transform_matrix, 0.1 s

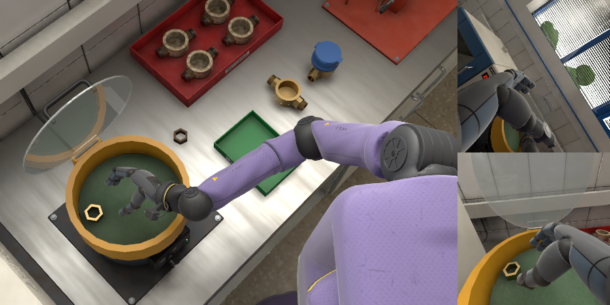R 563 -315 212, 71 19 -68, 37 -92 12, 56, tips 17 4 106, 26 76 107, 7 76 107. L 413 51 496, -3 -98 17, -100 4 8, 83, tips 17 11 104, 26 -92 107, 7 -92 107. Camera 394 113 1408, -6 -41 -91, -100 1 6
right matrix: 0.607 0.365 0.705 0.563 0.332 -0.923 0.192 -0.315 0.722 0.118 -0.682 0.212; gripper: 0.056; thumb: 0.017 0.004 0.106; index: 0.026 0.076 0.107; middle: 0.007 0.076 0.107
left matrix: 0.084 -0.996 -0.028 0.413 0.171 0.042 -0.984 0.051 0.982 0.078 0.174 0.496; gripper: 0.083; thumb: 0.017 0.011 0.104; index: 0.026 -0.092 0.107; middle: 0.007 -0.092 0.107

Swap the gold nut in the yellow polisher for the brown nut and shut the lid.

right matrix: 0.608 0.365 0.705 0.564 0.332 -0.924 0.192 -0.315 0.721 0.117 -0.683 0.210; gripper: 0.057
left matrix: 0.083 -0.996 -0.028 0.413 0.171 0.042 -0.984 0.051 0.982 0.077 0.174 0.496
